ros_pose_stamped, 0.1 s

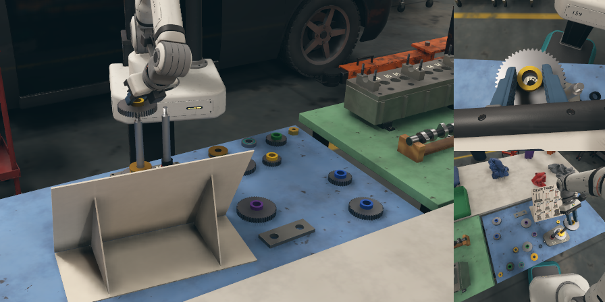R 465 -70 272, -66 -33 -67, -44 90 0, 33. Base. Camera 1887 -135 902, -86 18 -48, 19 98 2
pose: {position: {x: 0.4649, y: -0.0702, z: 0.2723}, orientation: {x: 0.206, y: -0.891, z: 0.092, w: 0.394}}
gripper: {position: 0.0326}
base: {forward: 0.0000, left: 0.0000, turn_left: 0.000}

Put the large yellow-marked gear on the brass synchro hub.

pose: {position: {x: 0.4651, y: -0.0699, z: 0.2716}, orientation: {x: 0.208, y: -0.889, z: 0.093, w: 0.397}}
gripper: {position: 0.0165}
